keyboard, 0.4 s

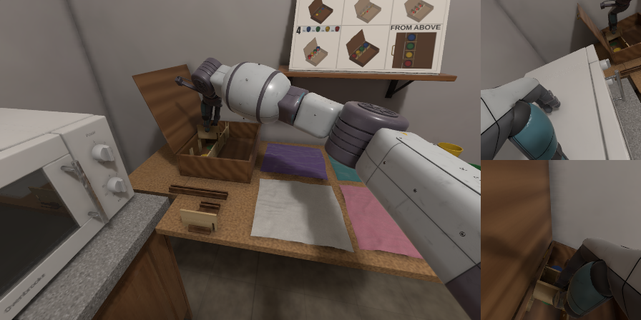R -133 300 758, -21 98 5, 24 0 97, 0, tips 21 47 153, 30 66 155, 6 68 154. L -487 116 153, 0 100 0, 20 0 -98, 119, tips 21 14 152, 30 -130 154, 6 -130 154. Base. Head -12 31. Camera 1329, 0 52 85, 100 0 0

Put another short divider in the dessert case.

R> a1 f7 x1
